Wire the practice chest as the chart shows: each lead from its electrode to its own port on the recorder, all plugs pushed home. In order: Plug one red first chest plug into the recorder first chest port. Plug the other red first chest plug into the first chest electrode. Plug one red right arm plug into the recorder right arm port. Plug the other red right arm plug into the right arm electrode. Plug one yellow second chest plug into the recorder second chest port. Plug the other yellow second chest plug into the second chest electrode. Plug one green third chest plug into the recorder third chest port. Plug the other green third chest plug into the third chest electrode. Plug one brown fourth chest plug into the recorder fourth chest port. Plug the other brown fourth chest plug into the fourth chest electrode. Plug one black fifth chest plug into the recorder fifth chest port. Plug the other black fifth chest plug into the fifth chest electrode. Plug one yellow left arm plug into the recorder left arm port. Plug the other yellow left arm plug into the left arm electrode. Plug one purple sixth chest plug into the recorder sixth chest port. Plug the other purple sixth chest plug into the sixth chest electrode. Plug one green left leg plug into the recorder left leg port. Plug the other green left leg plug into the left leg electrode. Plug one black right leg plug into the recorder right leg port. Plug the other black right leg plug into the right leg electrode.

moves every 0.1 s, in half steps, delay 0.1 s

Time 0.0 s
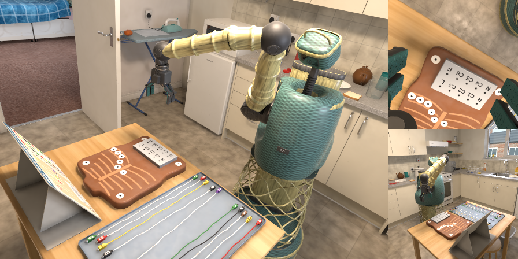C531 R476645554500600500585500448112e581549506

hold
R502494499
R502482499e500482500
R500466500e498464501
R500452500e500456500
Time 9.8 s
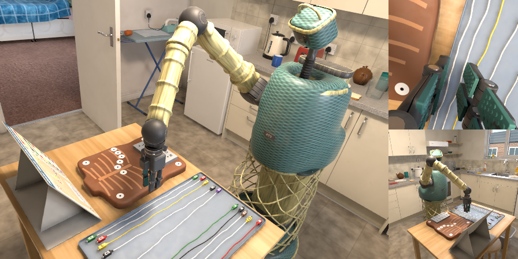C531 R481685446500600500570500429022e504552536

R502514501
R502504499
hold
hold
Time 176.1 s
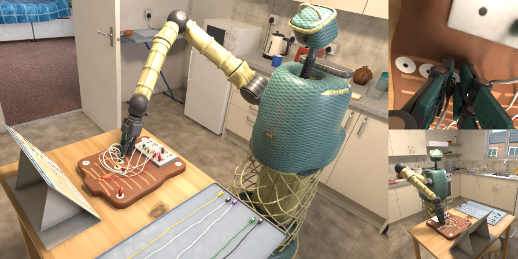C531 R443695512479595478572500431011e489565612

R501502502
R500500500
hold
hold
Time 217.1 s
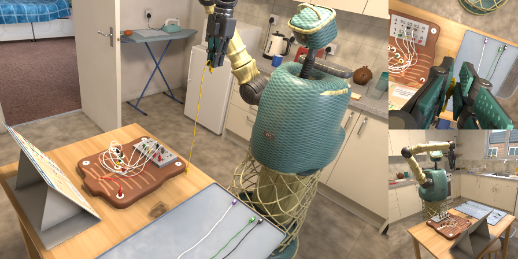C531 R527574487500600499572500431011e518531606

R511552538e460544535
R508552541e461544536
R505552538e475532534
R504542520
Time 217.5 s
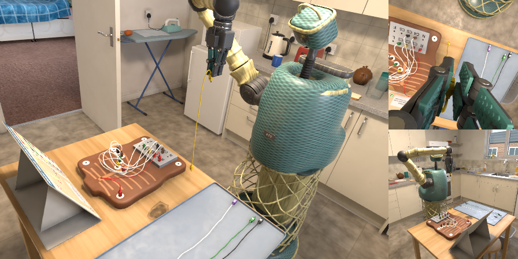C531 R529585495500600500572500431011e511539614

R496536495
R483542471
R472550454
R466548433e478504438
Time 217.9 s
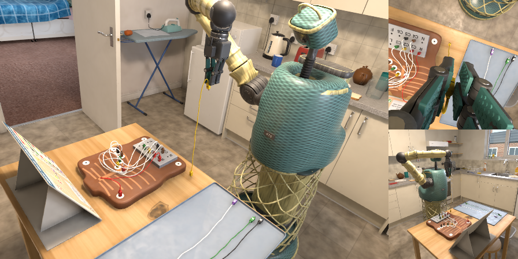C531 R526593492500600500572500431011e508540610

R463540417e479502421
R459538410e482502418
R455538411497500503500e483504421
R450538414495500506500e489502426
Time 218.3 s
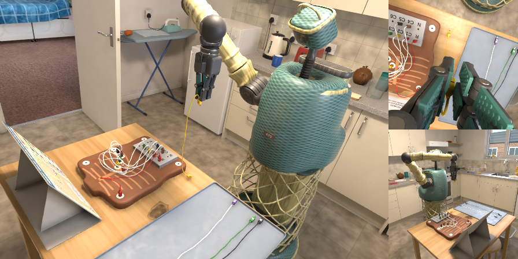C531 R518602475500600501572500431011e504541592

R447538418493500506500e499496432
R447536418493500506500e497502432
R447536419492500507500e491510432
R445538418492500507500e487516433
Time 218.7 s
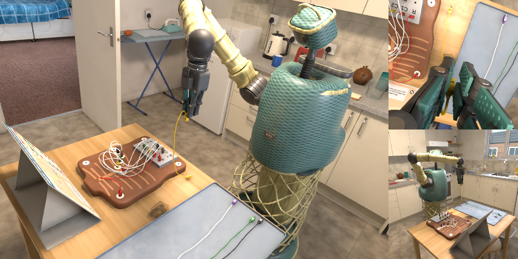C531 R505612455496600497572500431011e503541576

R448536421493500506500e489518434
R458528435495500506500e493518446
R470520455495500504500
R485508477497500503500
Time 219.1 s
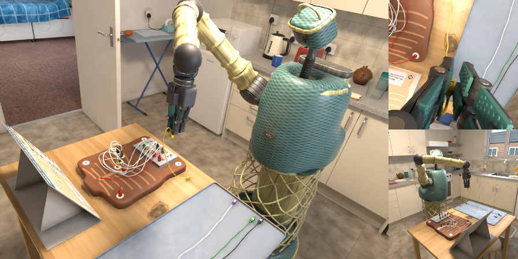C531 R496619441494600493572500431011e501545564

R496500493
hold
hold
hold
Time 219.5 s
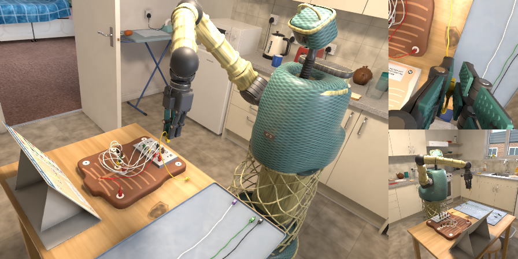C531 R496619440493599493572500431011e501545563

hold
R496506514498500501500
R488516531
R477530557497500503500e481512556
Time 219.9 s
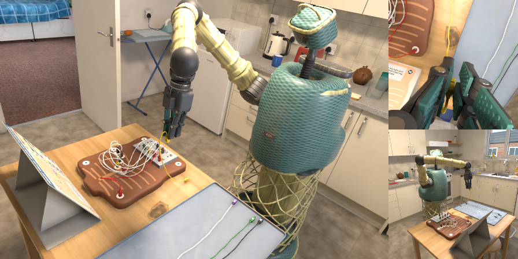C531 R494620443492599492572500431011e500546567

R469542573e476518576
R466550585497500503500e477522586
R465550589497500503500e478526590
R464552592497500503500e481530593
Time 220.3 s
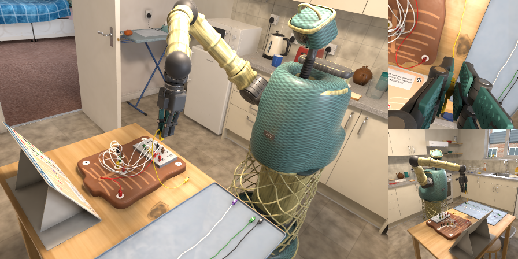C531 R488629458490599489572500431011e495550585

R464552590497500503500e485532592
R462552590497500503500e487536591
R464552592499500504500e487540591
R464552592499500504500e491544592
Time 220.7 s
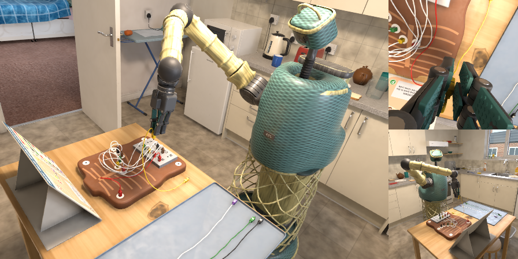C531 R480641478488598486572499431011e492559605

R464552590497500503500e496548593
R464552590497500503500e498554594
R464552590497500505500e500558594
R465552587497500505500e503562591
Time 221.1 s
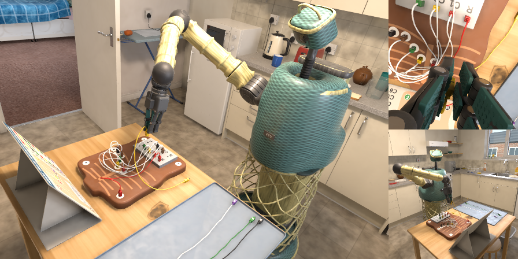C531 R470654500485597483573499431011e491571626

R466552585e507566588
R468552578497502503500e509568581
R473552570497500505500e512568576
R475550565497500505500e514568569
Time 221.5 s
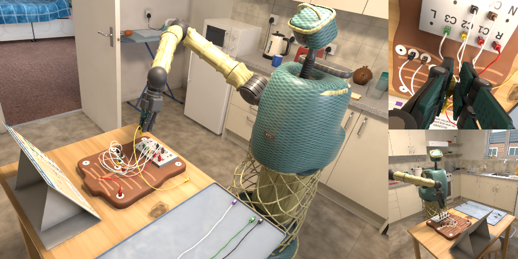C531 R464664516483597481572499431011e493586645

R478546561e513566561
R482532545499500502500
R487522529
R495510512
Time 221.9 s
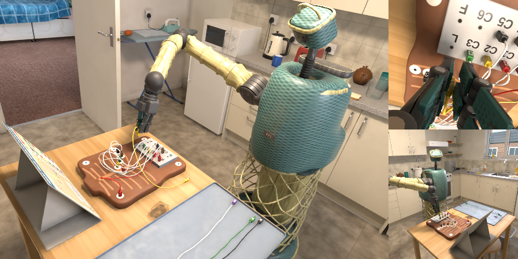C531 R459673528481596479573499431011e495597655

R501502502
hold
hold
hold
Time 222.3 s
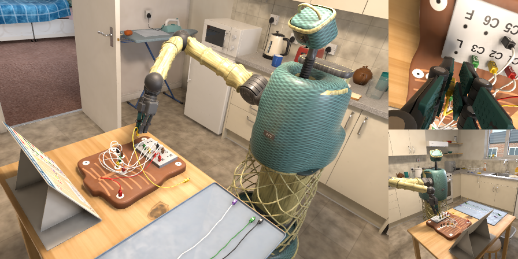C531 R459674528481596479573500431011e495598656

hold
hold
R501498498
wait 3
R503510503
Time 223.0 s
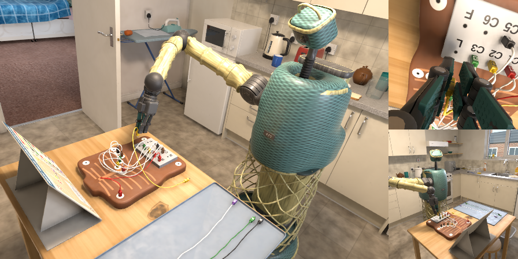C531 R459674528481596479573500431011e495597655

R506524505
R509540508
R511550509
R510546507
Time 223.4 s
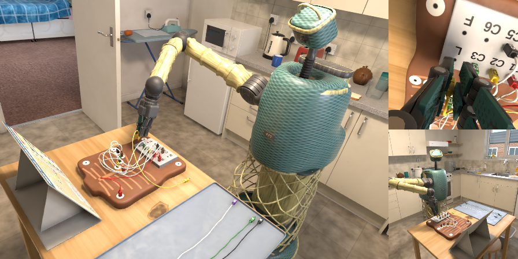C531 R460682530481596479573500431011e495600656

R507536502
R504528499
R502526499
R500524500
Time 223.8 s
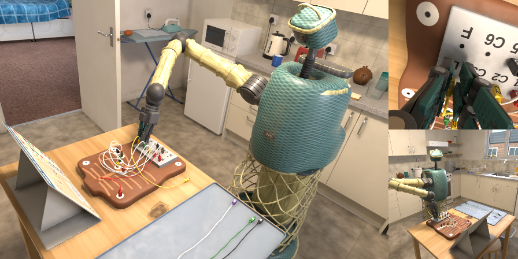C531 R461689530481596479573500431011e494601656

R501526502e496514499
R500530500
R500528500
R500524500
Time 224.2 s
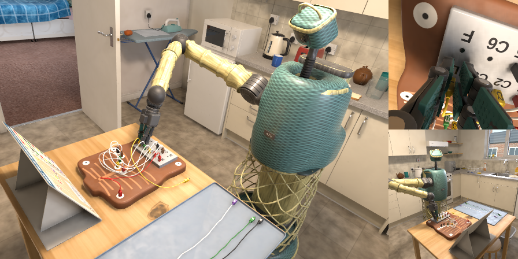C531 R461690530478595478573500431011e494604657

R500516500
R500508500
R500502500
hold
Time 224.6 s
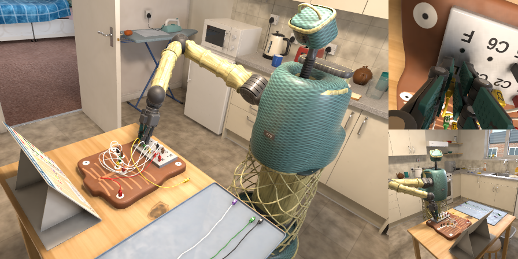C531 R461690530480596479573500431011e494603656

hold
R500502500500500500510
R500502500500500500508
hold
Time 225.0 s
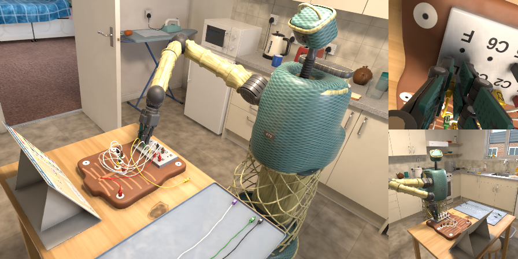C531 R461691530480596479573500431022e494603656

hold
R502492499
R504482501
R506466500503500497500
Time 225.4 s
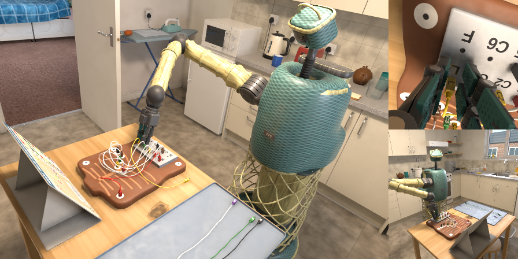C531 R461688530480596479573500431019e495603657

R508448498508500493500
R512434490513500488500
R516430485520500482500e489430449
R522438477525500478500e481424428
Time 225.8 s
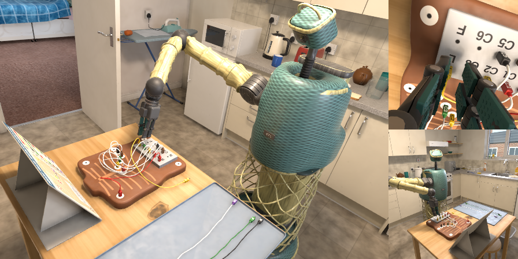C531 R464675528490599490573500431019e494593651

R530454468526498476500e478420411
R538476460528498473503e475422393
R547496453528498473500e472438383
R550508450528498473500e471454379
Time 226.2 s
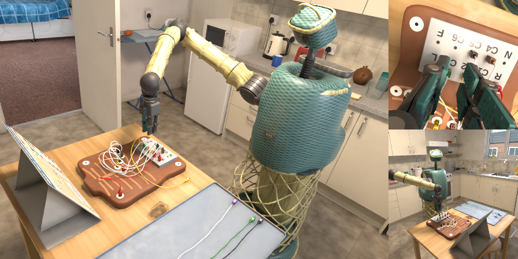C531 R473671520509599510574500432022e489577629

R550512450528500473500e473466379
R550514448528500473503e473478379
R550514448526498476500e476490380
R548514449526498476500e480496381
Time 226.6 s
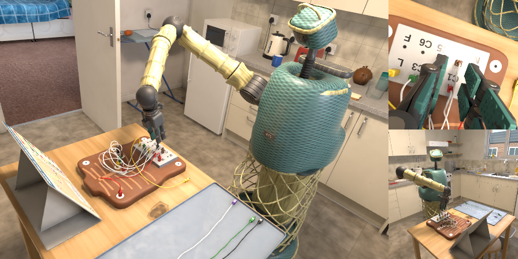C531 R482673510525592528574500433025e483572603

R548514449528500475500e482506382
R550516448528500473503
R550516448526498474500
R550516448526498476500
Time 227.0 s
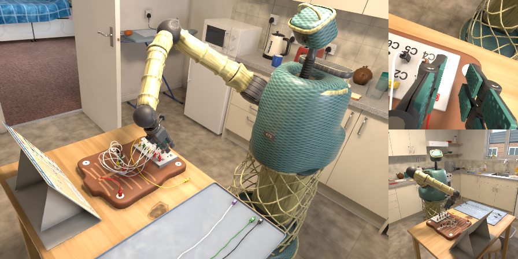C531 R493677499541578546575500434028e480574577

R550518448528500475500e493538390
R549520446528500475504e494548393
R548520449526498476500e499550396
R546522451526498476500e503552401
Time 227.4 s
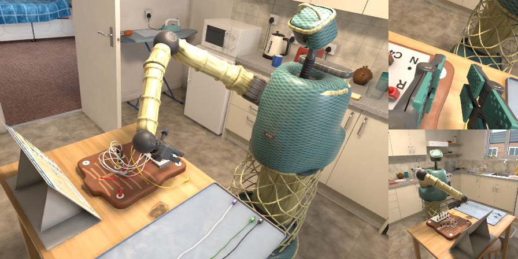C531 R503681487553558561576500434032e480583553

R545526454526500476500e504560405
R537534464527500478500e504564420
R527544480524500481500
R519544493518500484500
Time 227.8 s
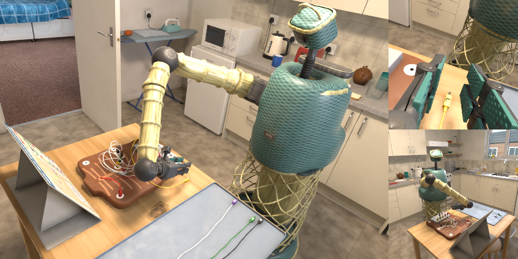C531 R511688480561536571576501435032e481596535

R511534501511500488500
R503522503507500494500
hold
hold
